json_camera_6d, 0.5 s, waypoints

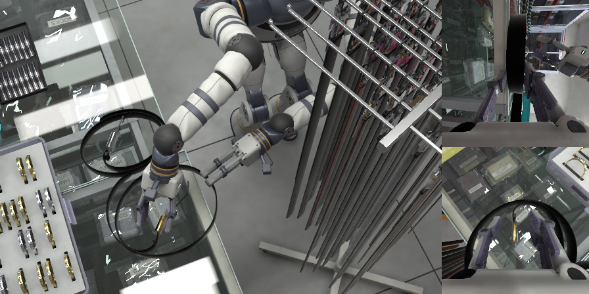R -156 176 1534, -18 83 52, -94 -30 16, 54. L -24 79 1655, -80 59 -14, -10 -35 -93, 32. Camera 1559, -1 -41 -91
{"right": {"position": [-0.156, 0.176, 1.534], "rotation": [-0.289, 0.465, -0.837, -0.941, -0.300, 0.158], "gripper": 0.054}, "left": {"position": [-0.024, 0.079, 1.655], "rotation": [0.597, 0.729, -0.335, -0.097, -0.349, -0.932], "gripper": 0.032}}

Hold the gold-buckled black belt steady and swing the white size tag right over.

{"right": {"position": [-0.152, 0.185, 1.543], "rotation": [-0.291, 0.467, -0.835, -0.939, -0.305, 0.157], "gripper": 0.038}, "left": {"position": [-0.024, 0.079, 1.655], "rotation": [0.598, 0.728, -0.335, -0.097, -0.349, -0.932], "gripper": 0.023}}
